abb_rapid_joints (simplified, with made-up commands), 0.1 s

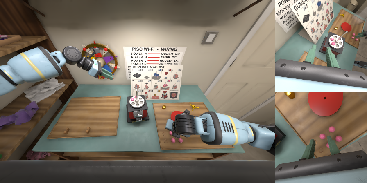R joints 66 50 -85 131 40 -92 105, 353 -213 82, 30 -12 -95, -41 -91 -1, 38. L joints 104 45 -92 82 120 -53 -43, 589 165 305, 24 -67 -70, -94 -34 0, 30. Torso joints 499. Base. Head 0 44. Camera 120 0 628, 72 0 -70, 0 -100 0
T_ROB_R: MoveAbsJ [66.4,49.5,-84.8,130.8,39.8,-92.3,104.6], v10, fine, tool0;
T_ROB_R: g_MoveTo 37.5;
T_ROB_L: MoveAbsJ [104.0,45.1,-91.5,82.4,120.2,-53.3,-42.8], v10, fine, tool0;
T_ROB_L: g_MoveTo 30.0;
Set_torso [499.3];
Set_base [0.0,0.0,0.0];
Set_head [0.0,44.1];

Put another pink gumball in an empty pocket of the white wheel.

T_ROB_R: MoveAbsJ [63.7,49.1,-86.1,127.0,36.4,-88.7,103.6], v200, fine, tool0;
Set_base [-0.2,0.0,0.0];
